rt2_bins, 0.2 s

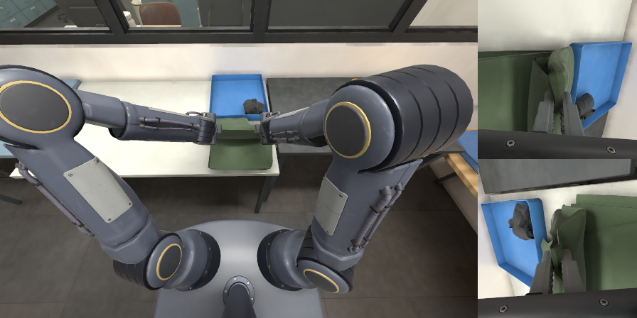R 524 -102 941, 68 1 -73, -73 -1 -68, 10. L 523 107 942, 69 0 -73, 73 0 69, 8. Base. Head 0 58. Camera 42 1 1473, 53 0 -85, 0 -100 0

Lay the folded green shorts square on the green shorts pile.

0 124 127 124 128 125 128 242 124 128 124 128 127 128 244 128 128 128 128 128
